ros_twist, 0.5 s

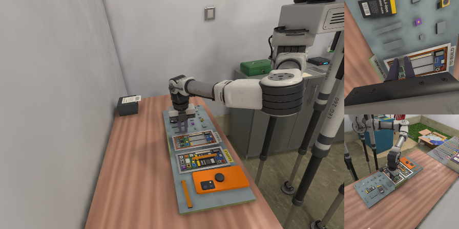R 672 -6 50, 0 0 -100, -100 5 0, 15. Base. Camera 750 642 544, -5 -85 -53, -99 12 -11

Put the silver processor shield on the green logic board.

twist: {linear: {x: 0.022, y: 0.063, z: -0.015}, angular: {x: 0.01, y: 0.00, z: 0.03}}
gripper: {position: 0.011}
cmd_vel: {linear: {x: 0.000, y: 0.000}, angular: {z: 0.000}}
